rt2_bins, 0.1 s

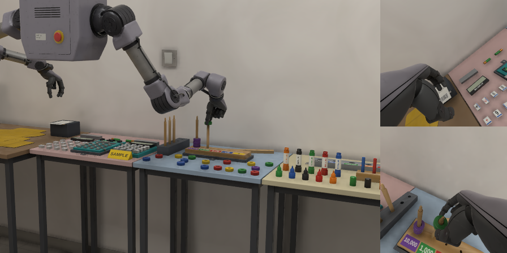R 562 -348 157, -6 29 -96, 100 6 -5, 17, tips 15 24 124, 22 68 126, 5 45 63, -12 43 56, -28 40 51. L 439 462 243, 0 0 -100, -100 0 0, 48, tips 15 -15 124, 23 -78 125, 5 -78 125, -11 -40 66, -27 -38 59. Base. Camera -1507 -1339 526, 87 46 -17, 47 -88 1

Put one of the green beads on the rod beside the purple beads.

0 128 128 111 128 128 128 250 128 128 128 128 128 128 128 128 128 128 128 128 128 128 128 128 128 128 128 128 128 128 128 128 128 128 128 128 128 128 128 128 128 128 128 128 128 128 128 128
